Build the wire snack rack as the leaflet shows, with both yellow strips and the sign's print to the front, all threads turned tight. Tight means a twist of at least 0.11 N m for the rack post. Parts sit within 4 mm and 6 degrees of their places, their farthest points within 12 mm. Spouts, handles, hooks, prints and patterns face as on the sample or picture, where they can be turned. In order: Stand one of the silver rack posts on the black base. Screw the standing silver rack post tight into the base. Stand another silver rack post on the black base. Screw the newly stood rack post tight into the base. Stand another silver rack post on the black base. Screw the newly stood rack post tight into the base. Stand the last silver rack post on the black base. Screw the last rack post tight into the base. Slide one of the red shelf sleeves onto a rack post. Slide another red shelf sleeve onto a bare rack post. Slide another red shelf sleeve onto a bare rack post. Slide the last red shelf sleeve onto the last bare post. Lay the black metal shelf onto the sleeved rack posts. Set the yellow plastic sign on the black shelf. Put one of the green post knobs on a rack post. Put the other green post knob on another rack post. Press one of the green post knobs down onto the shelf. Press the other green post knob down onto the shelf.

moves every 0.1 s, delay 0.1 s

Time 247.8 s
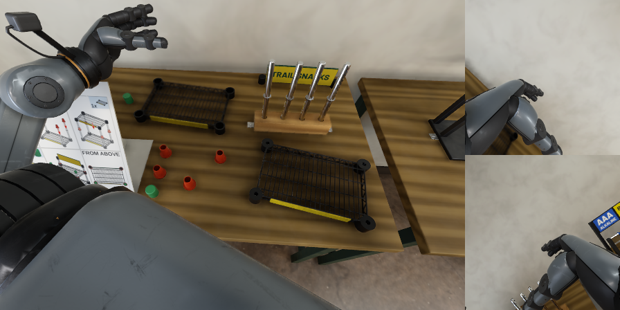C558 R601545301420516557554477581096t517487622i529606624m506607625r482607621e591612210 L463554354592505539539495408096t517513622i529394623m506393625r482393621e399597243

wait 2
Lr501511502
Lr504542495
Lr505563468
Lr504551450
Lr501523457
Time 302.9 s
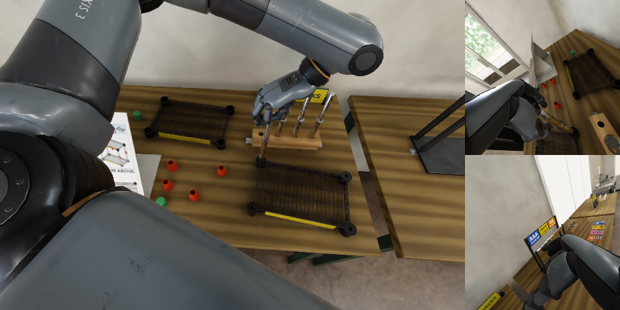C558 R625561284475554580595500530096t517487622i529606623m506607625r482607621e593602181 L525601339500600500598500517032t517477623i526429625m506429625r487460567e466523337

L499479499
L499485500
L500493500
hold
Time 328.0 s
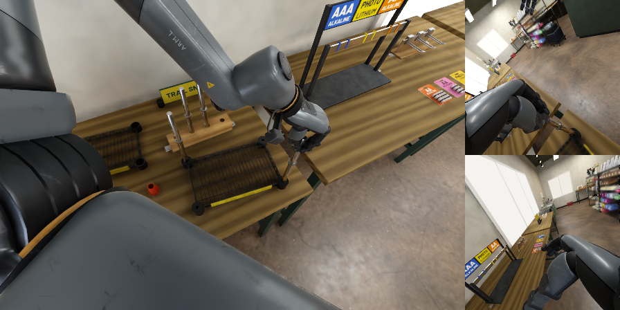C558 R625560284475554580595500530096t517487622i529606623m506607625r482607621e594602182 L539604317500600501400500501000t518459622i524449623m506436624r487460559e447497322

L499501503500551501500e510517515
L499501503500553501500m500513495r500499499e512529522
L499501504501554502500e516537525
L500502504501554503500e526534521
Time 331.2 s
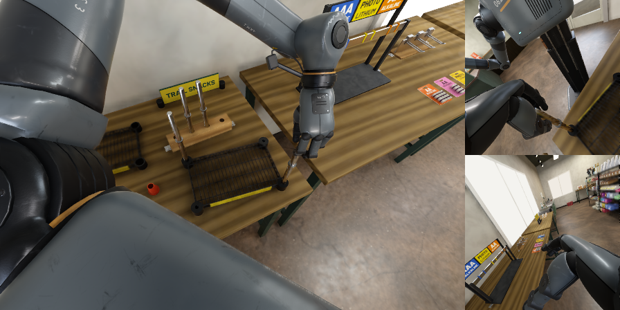C558 R625561283475554580595500530096t517487622i529606623m506607625r482607621e593602181 L539605319499600501475499597020t517471624i525436624m506434625r487460566e460515334

L500499498499445498500
L500499499499445498500m500502499
L501499499499446498500t500498500i500501500m500501500
L501498498499456498500t500495500i500499500
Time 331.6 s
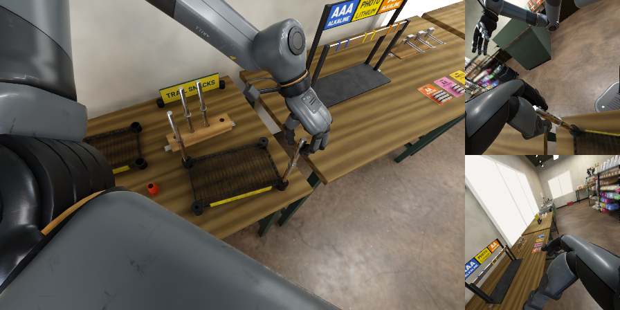C558 R625561284475554580595500530096t517487622i529606623m506607625r482607621e594602182 L539605319499600500417499556020t517471624i525435624m506435624r487460566e447510331

L502498498500466498500t500495500m500499500
L502499499500471499500t500495500
L501500499500475499500t500495500
L501500499500485499500t500496500
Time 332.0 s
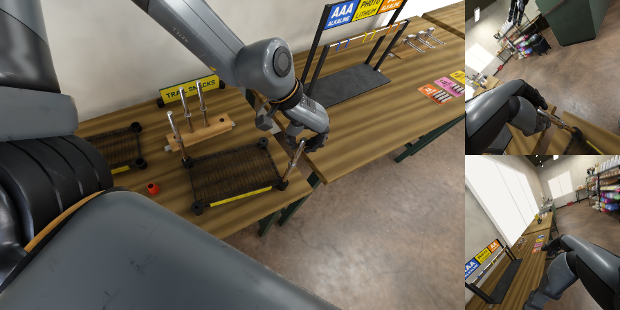C558 R625561284475554580595500530096t517487622i529606623m506607625r482607621e593602182 L539605318500600500400500507015t517466624i525434624m506435624r487460566e446500325

Lt500497499i500501500m500501500
Lt501489496i500505499m500505498r500500498
L500500501500500500500t503481492i499509497m500509496r500500497
Lt503476490i499511497m500511496r500500497
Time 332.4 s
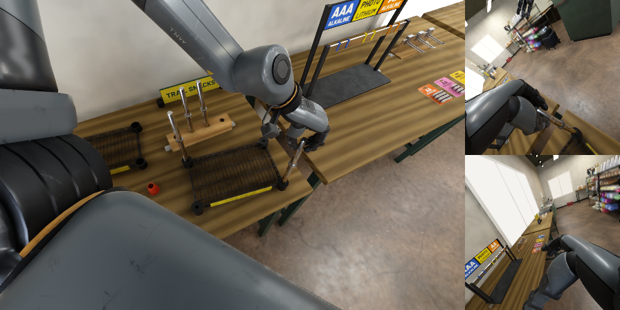C558 R625560283475554580595500530096t517487622i529606623m506607625r482607621e594602181 L539605318500600500400500498008t517462623i525437624m506439623r487460565e448497322

Lm500507497r500500497
Li499511497m500506498r500500497
L502499500500504500500t504478490r500500497
L501500500501523501500m500506498r500500497e484529518
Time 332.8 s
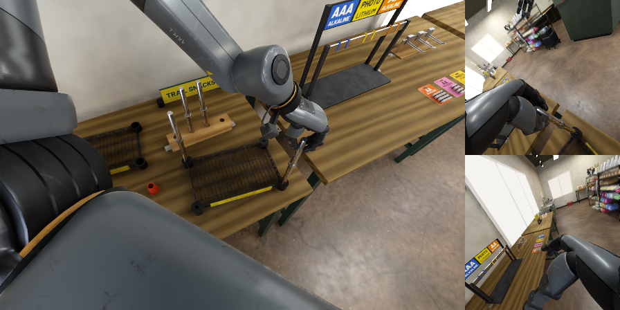C558 R625561284475554580595500530096t517487622i529606623m506607625r482607621e594602182 L539605318500600500400500499006t516462623i525438624m506441622r487460561e448497323

L500500502501543502500
L497501508502551502500i499511496m500507497r500499497
L497501506501555501500
R499500501 L497501503501555501500t503480492i499514496
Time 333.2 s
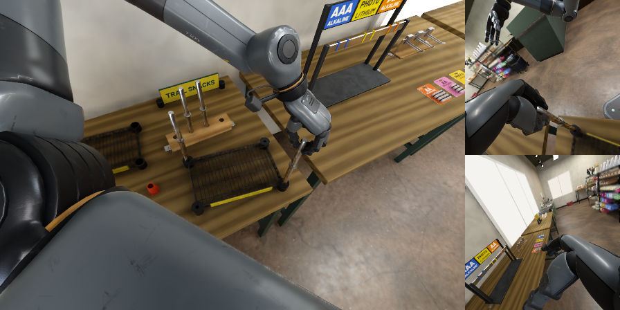C558 R625561283475554580595500530096t517487622i529606623m506607625r482607621e593602181 L539604318500600501424500565006t517460622i525436624m506440623r487459558e444517334

L497501502500555502500m500508497r500499499
L498501501501555502500e544511507
L498501501501555501500
L498501501501555502500
